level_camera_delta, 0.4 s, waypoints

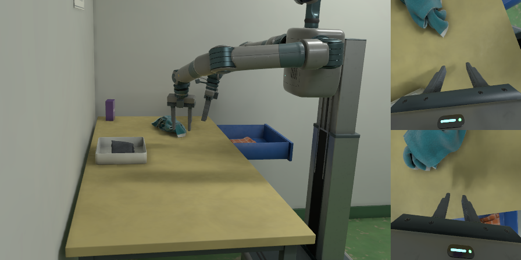R 68 517 2332, -19 98 -4, 14 7 99, 38. L -49 494 2008, 3 98 21, 99 0 -15, 64. Base. Camera 708, 1 24 97, 100 -4 0

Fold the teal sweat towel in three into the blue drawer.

R425503432508455510500 L481530599505488499500 B500500500
